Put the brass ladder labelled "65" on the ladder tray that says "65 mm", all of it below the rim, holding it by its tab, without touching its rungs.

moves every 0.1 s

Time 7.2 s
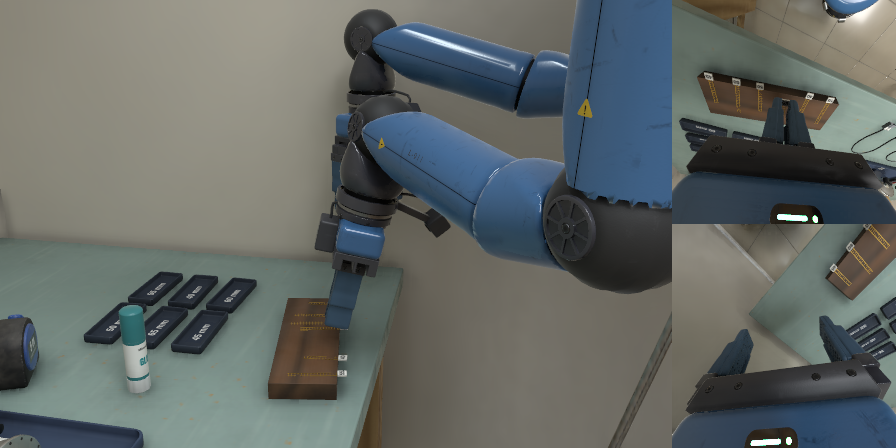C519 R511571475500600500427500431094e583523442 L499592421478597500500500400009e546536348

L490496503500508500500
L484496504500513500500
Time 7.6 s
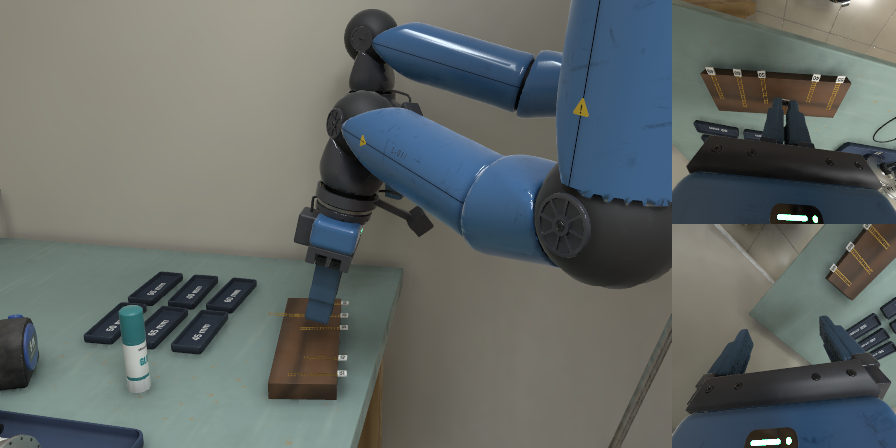C519 R511571475500600500427500431094e583523442 L494590422478598503484500401009e545536351

L477496505500518500500
L478497505500519500500
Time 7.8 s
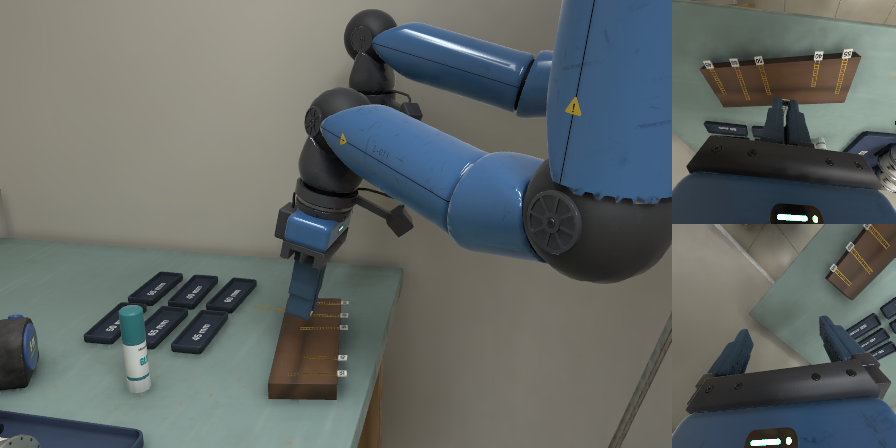C519 R511571475500600500427500431094e583523442 L487589424479598507467500405009e544536353

L478497506500519500500
L478497506500519500500
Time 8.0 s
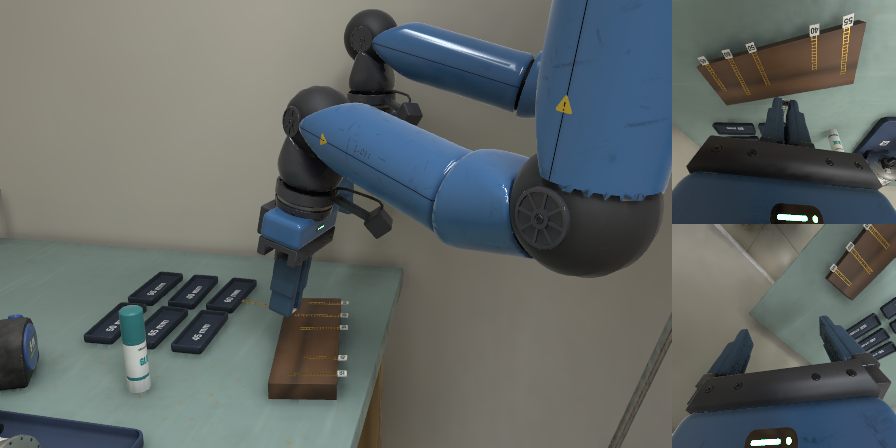C519 R511571475500600500427500431094e583523442 L482589425481598510454500411009e542535355

L478498505499519500500
L479499505499518500500
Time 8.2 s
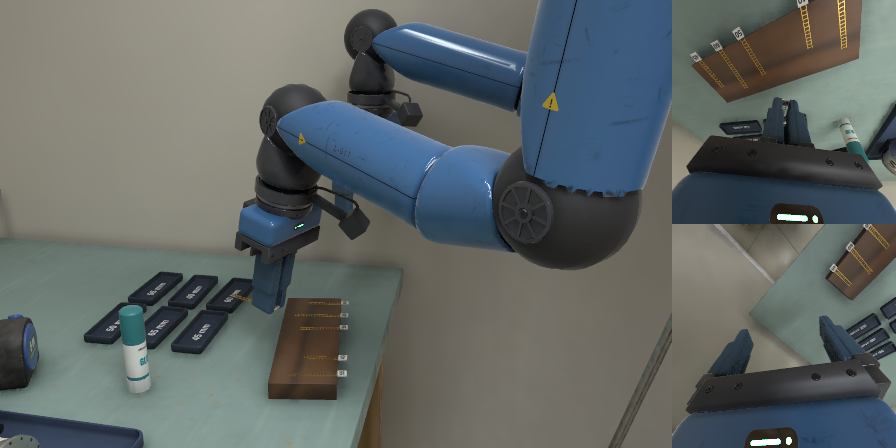C519 R511571475500600500427500431094e583523442 L477588426483598512441500419009e539535357

L479499505500518500500
L479499504500519500500
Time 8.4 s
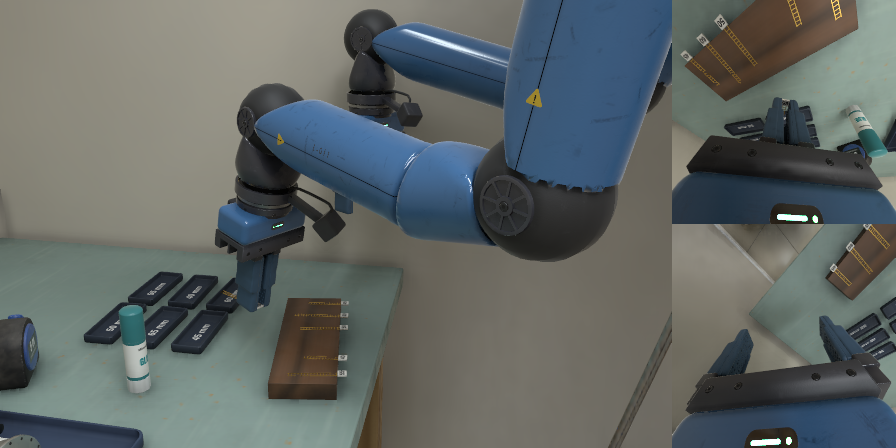C519 R511571475500600500427500431094e583523442 L473588427485598515431500428009e536534360

L479499504500519500500
L478500505500519500500
